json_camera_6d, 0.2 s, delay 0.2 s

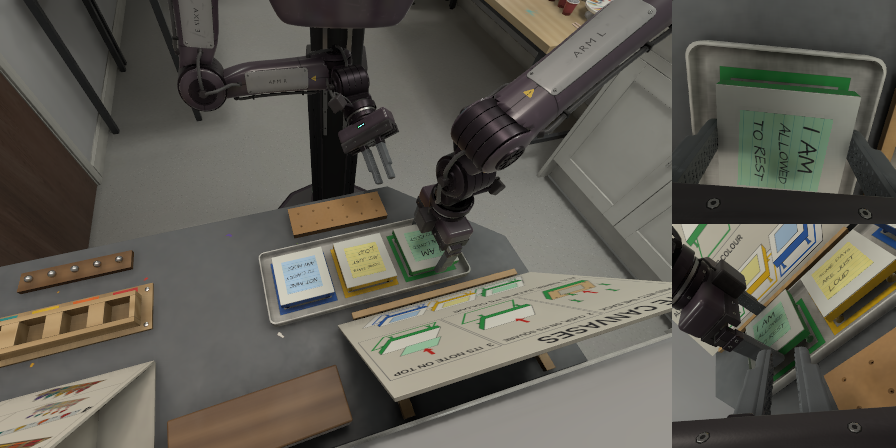R 97 -98 681, 33 94 -11, -81 34 47, 17. L 186 39 674, -3 56 83, 28 80 -53, 98. Base. Camera 1415, 2 -56 -83
{"right": {"position": [0.097, -0.098, 0.681], "rotation": [-0.479, 0.064, -0.875, -0.814, 0.341, 0.470], "gripper": 0.017}, "left": {"position": [0.186, 0.039, 0.674], "rotation": [0.961, -0.213, 0.177, 0.275, 0.800, -0.533], "gripper": 0.098}, "base": [0.000, 0.000, 0.000]}

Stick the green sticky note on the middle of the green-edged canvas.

{"right": {"position": [0.097, -0.098, 0.681], "rotation": [-0.479, 0.064, -0.875, -0.814, 0.341, 0.470], "gripper": 0.017}, "left": {"position": [0.188, 0.015, 0.645], "rotation": [0.961, -0.213, 0.177, 0.275, 0.799, -0.534], "gripper": 0.090}, "base": [0.000, 0.000, 0.000]}
